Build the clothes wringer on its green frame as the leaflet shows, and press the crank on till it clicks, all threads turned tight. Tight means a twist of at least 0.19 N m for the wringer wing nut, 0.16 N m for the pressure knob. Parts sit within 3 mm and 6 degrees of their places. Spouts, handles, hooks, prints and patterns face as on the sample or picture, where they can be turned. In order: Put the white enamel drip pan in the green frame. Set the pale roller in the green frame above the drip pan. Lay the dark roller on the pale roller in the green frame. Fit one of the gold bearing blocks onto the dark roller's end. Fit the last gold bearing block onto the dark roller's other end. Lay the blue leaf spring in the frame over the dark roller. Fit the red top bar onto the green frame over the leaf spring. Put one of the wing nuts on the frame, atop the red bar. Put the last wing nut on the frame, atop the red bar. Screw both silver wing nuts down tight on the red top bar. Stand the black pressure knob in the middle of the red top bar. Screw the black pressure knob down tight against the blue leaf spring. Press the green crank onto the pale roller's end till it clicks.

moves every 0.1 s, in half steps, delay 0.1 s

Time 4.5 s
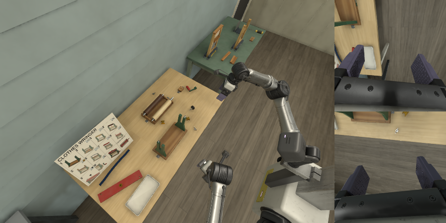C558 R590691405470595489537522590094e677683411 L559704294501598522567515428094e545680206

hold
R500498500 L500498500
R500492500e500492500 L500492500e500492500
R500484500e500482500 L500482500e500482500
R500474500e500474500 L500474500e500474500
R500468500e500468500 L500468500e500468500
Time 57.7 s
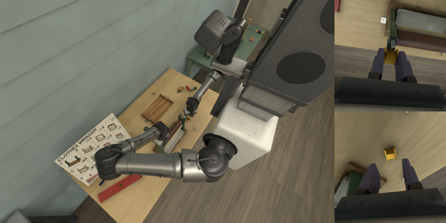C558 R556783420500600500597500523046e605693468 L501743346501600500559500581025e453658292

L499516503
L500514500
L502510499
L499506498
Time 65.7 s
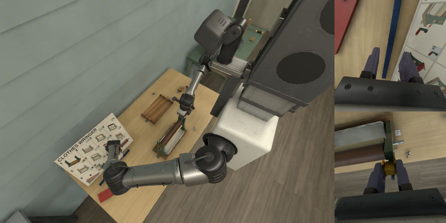C558 R539746398501600499558500581025e577684468 L425778325486597478417500555041e459677281

R505504504
R506504506
R505508504
R503514501
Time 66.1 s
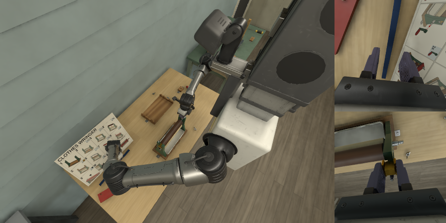C558 R539746399501600500558500581025e578684469 L425778325486597478417500555041e459678281

R502526499
R502536499
R501542497
R501540497
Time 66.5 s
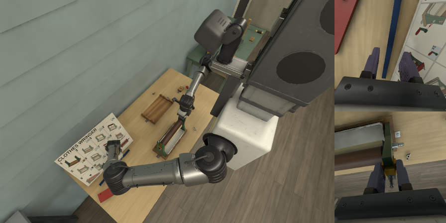C558 R539751399501600499558500581025e579686468 L425778325486597478417500555041e459677281

R501530497
R501516497
hold
L500500500
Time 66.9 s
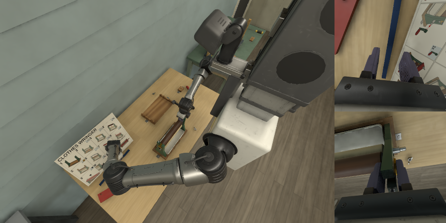C558 R539757399501600500558500581025e579689466 L425778325486597478417500555041e459677281

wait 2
R501500497498500501513 L499510498
L497522495
L495538491
R501500497499502498500 L493548488
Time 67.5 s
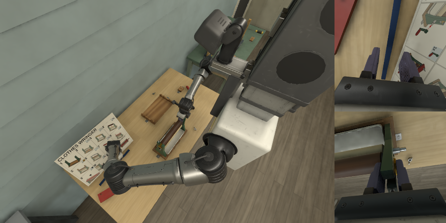C558 R539757399500600500558500581025e579689466 L424780324486597479417500555041e459679282

L493554488
R500500500 L493554488
L494546490
L495534491501500502460
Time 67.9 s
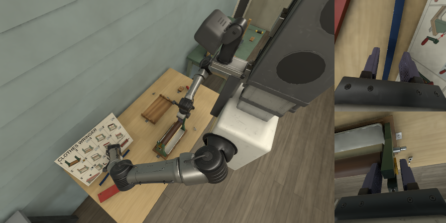C558 R539757398501600499559500581038e579689466 L423790322486597478417501555041e463687286

L495522496
L498514497
hold
L500502500
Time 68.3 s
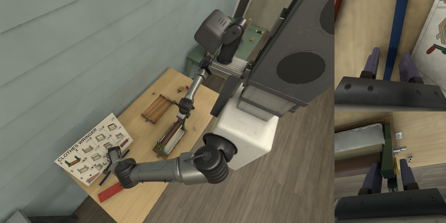C558 R539757398501600499559500581038e579689466 L422796321486597479417500555041e466691289

hold
hold
hold
hold
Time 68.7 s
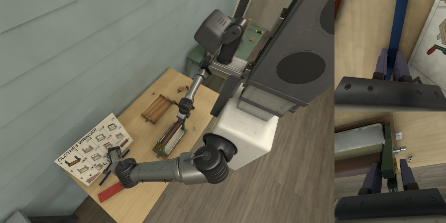C558 R539757398501600499559500581038e579689466 L422796321485597479417500555015e466691289

R500494500e493492504 L500496500
R500486500 L500490500
R500474500 L503478501e485476491
R500462500 L508466505e481466484
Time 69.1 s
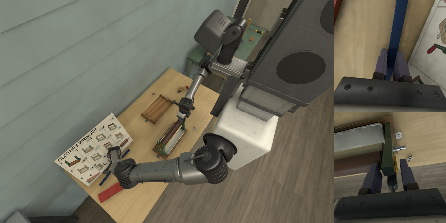C558 R539755398501600499559500581038e578688467 L422795321486597479417500555015e465691288

R493452504501500502500 L520452514
R487446510502504503500 L534444521
R487452524503510505500 L552440531
R483460541504514507500 L567440541
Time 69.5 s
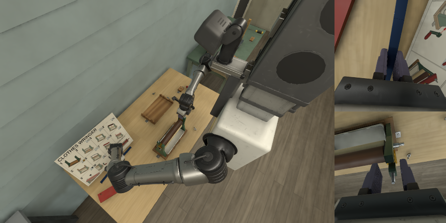C558 R538745399499600500561500580038e578684469 L427785324485597479417499555015e461683284

R483476564508520509500 L579442548499502498500
R484488585510524513500 L582444550e487470506
R493498600509528515500 L585446551e489474513
R501502609510530517500 L586446553e491478520
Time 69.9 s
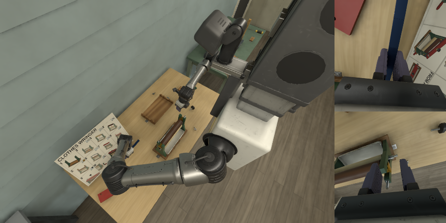C558 R535741414492600506572501570038e585678473 L443773333485597479417500556015e458676281

R507506615511532519500 L586444553
R509506614511532519500e579466518 L585444551
R513506614510530517500 L585444551500502500500
R515508613512530516500 L587446550
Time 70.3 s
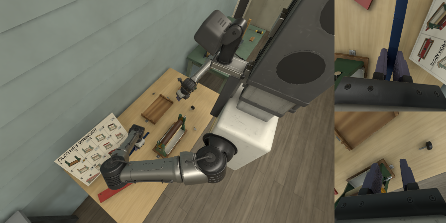C558 R536742437482597516585507552038e602671478 L461761344485597479417500556015e456672286

R518510611512530516500 L589446549499502498500
R517508604510528517500 L592446547
R516506591509524515500 L592448547e503492559
R514506573507520512500 L593450544500502500500
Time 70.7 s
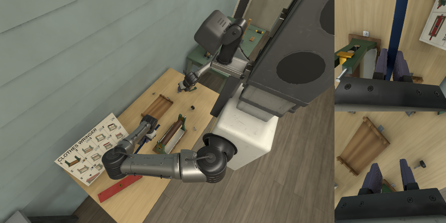C558 R539744459476593527593514535038e615666479 L479750354485597479418500557015e456671295

R509506549505514509500 L592448543
R505502532503510505500 L594448543
R502500515 L594454543
L593462544
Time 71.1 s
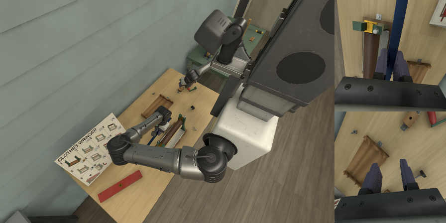C558 R541744469474591533595518526038e621664479 L499740363485597479418500558015e458670308

L586476541499502498500
L578490536
L562510528
L545524520
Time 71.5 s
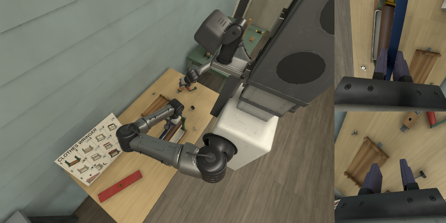C558 R541744469474591533595518526038e621664479 L516736371485597479419500558015e465673324

L523532511e519516524
L510530505e512512512
L502522503
L503514501
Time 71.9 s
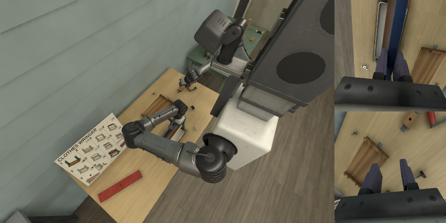C558 R541744469474591533595518526038e621664479 L520742373485597479419500558015e469677329

L500508500
hold
hold
hold
L501502502
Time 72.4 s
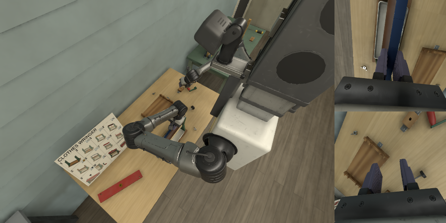C558 R541744469474591533595518526038e621664479 L520743373485597479419500558015e469678329

L499506503501500502500
L498514501503500501500
L499522498503500498500
L498528497504500495500
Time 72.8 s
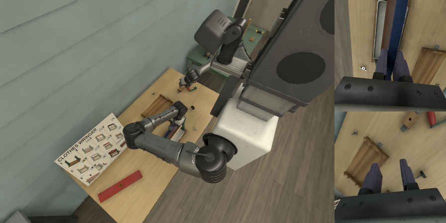C558 R541744469474591533595518526038e621664479 L520745373485597480419499558015e470679329

L498528497505500497500
L496526498
L499522498
L503512505
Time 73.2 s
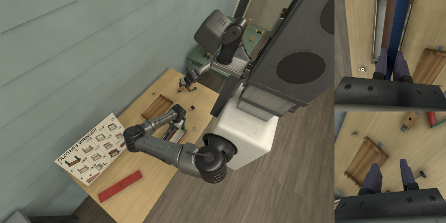C558 R541744469474591533595518526038e621664479 L520751373487598482419500558015e470682326

L507504507
L505504509497500502500
L502506503495500503500
L501506502495500503500
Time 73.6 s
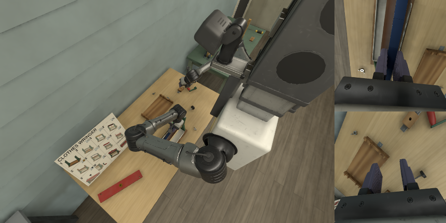C558 R541744469474591533595518526038e621664479 L521753374486597481419500558015e471683328

L499502498
hold
L499500498
hold
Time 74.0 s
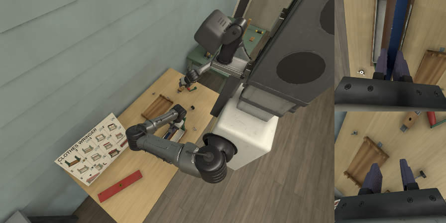C558 R541744469474591533595518526038e621664479 L520754374485597479419500558015e472684329

hold
L500500500500500500519
hold
hold
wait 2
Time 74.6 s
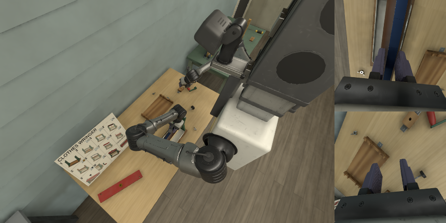C558 R541744469474591533595518526038e621664479 L521754374485597479419500558027e472684329

hold
L500496500
L501492502
L502482503500500500540
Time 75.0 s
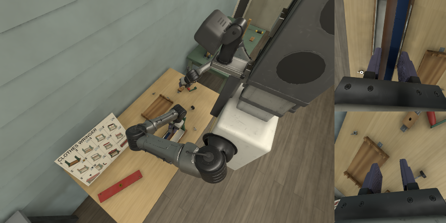C558 R541744469474591533595518526038e621664479 L521754374485597479419500558034e472684329

L503472505500500500540
L500462504501496502540
L492458498502490503540
L481460488502484503540
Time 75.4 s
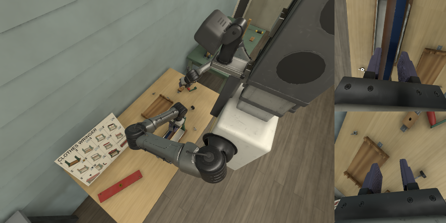C558 R541744469474591533595518526038e621664479 L521748374485597480418499558034e471681329

L473468479505478504537
L462476469506472506500
L455480462507466507500
L449484459508464509500e469486437
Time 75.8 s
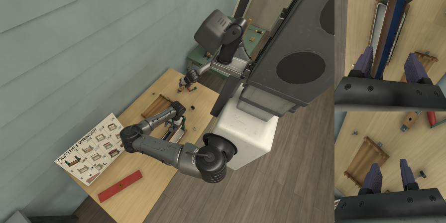C558 R541744469474591533595518526038e621664479 L516741371485597480411495545068e467678323

L449486459510464508500e470482436
L449486459510464508500
L448486457509462506500
L449486459507462507500
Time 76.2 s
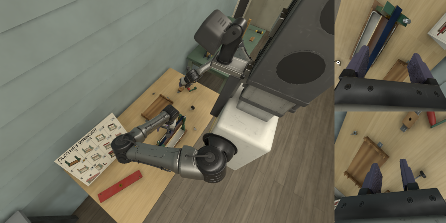C558 R541744469474591533595518526038e621664479 L505738362484597483403487519078e460675310

L448486457508462509500
L450486456508464509500
L448486457508464509500
L449486459509464506500
